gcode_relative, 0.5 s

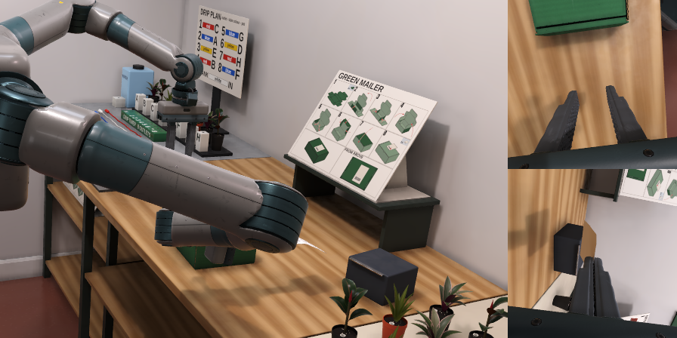R 652 -172 134, 98 -6 -16, 17 2 99, 0. L 617 315 153, -1 0 -100, -100 4 1, 40. Base. Camera -158 -1354 721, 50 82 -29, 87 -49 11

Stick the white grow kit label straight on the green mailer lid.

T1 G91 G1 X-32.7 Y95.6 Z0.3 A0.2 B-0.6 C-3.2 S0.3
T2 G91 G1 X-0.1 Y0.7 Z-0.2
